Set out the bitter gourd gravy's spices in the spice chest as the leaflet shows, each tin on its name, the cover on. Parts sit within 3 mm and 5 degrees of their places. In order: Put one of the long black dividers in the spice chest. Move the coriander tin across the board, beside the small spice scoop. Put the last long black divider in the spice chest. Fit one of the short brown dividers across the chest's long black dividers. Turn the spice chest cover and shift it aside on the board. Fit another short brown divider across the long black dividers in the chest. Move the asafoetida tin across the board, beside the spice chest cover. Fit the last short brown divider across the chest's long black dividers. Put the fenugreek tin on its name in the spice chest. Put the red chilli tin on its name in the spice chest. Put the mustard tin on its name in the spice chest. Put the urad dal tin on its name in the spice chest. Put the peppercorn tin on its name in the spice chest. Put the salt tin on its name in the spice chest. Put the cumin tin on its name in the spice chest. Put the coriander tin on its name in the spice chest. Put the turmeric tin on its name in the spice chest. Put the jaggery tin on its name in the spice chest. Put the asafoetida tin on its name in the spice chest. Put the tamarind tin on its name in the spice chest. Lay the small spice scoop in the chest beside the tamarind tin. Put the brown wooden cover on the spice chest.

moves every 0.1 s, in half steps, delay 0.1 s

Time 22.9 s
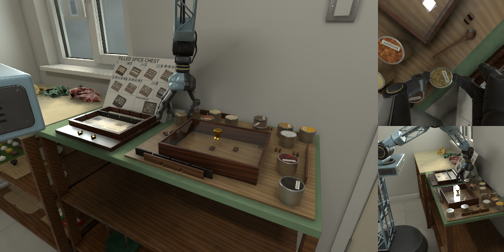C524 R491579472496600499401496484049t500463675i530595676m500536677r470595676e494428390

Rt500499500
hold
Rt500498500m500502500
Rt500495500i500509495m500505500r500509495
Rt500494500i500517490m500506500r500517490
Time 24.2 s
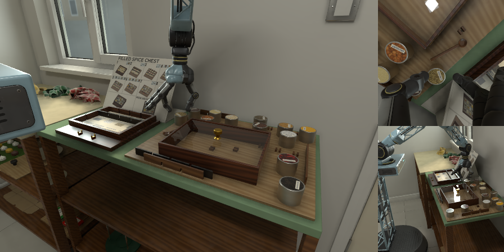C524 R487568462496600498404496472050t500462676i530624658m500535678r470624658e492417381

R451492377498454506500t500512500m500488500
R448494374495452507500t500512500m500489500
R448496374495452507500t500512500m500489500
R446496373497452505500t500507498i500499500m500490497r500500499e506468439
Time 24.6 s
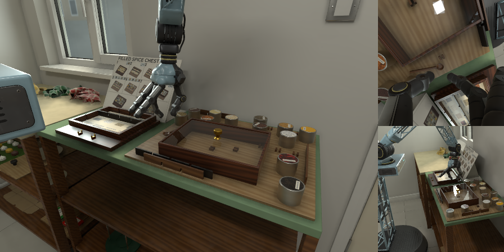C524 R476567436494600496420493441023t500475676i530624658m500522678r470623658e493408367

R449496373495452504500t500501500i500501499m500499500r500501499e501468442
R450498376494454505500t500501500m500499500r500502498
R454508391494460505500t500504499i500503497m500494499r500503497
R464518412495466504500t500516494i500499500m500476489r500499500
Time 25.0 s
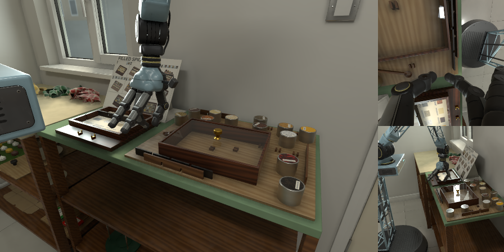C524 R466567410494599491444489418015t500479675i530622659m500517677r470621660e492401357

R477524448496480502500t500501501i500503497m500500501r500503497
R489524480497492501500t500504499i500503497m500495499r500504497
R498518496t500495503i500506494m500511505r500503497
R501510498i500503497r500505496
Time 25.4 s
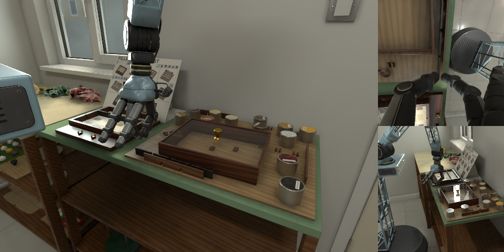C524 R463571403494599489452487413002t500484674i530619662m500509675r470621660e492402359

Ri500503497
R500502500i500503497r500503497
Ri500503497
hold
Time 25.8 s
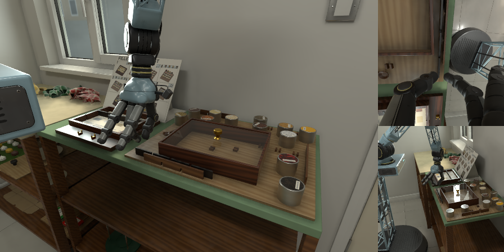C524 R463572403494599489452487413012t500481676i530617664m500517678r470624658e492403360

hold
R499506502
R497512501i500506495
R497524501
R497534501
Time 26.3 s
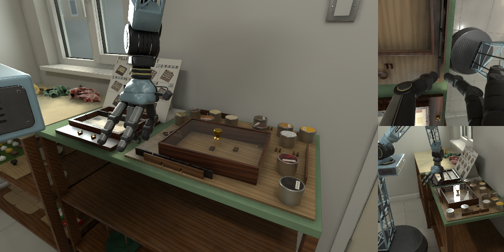C524 R463573403494599489452487413012t500481676i530616664m500517678r470624657e493404361

R497540501i500505496
R498536499i500505496
R498526499i500505496
R500514500t500502500i500504496m500499500
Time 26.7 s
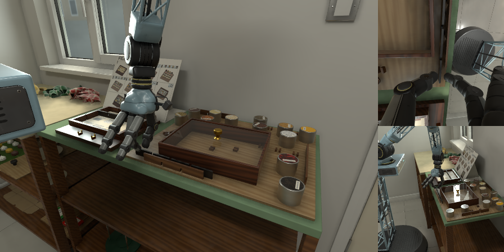C524 R462581403494599488452487413012t500481676i530621661m500517678r470624657e494409367

R502508501t500506500m500495500
hold
R500502500t500506500m500495500
Rt500506500m500495500
